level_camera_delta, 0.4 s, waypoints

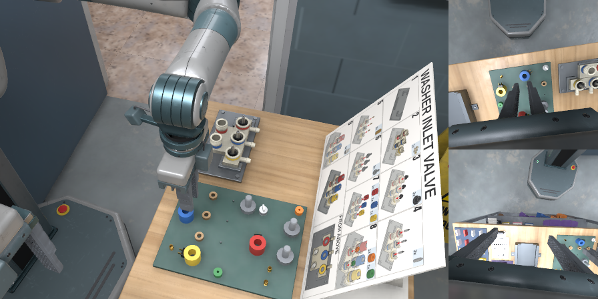R -256 538 172, 0 100 0, 36 0 93, 128. L -65 682 433, 0 100 0, 26 0 96, 21. Camera 776, 0 78 63, 100 0 0

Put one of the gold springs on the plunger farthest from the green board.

R500500500500500500500 L466518436499500500500
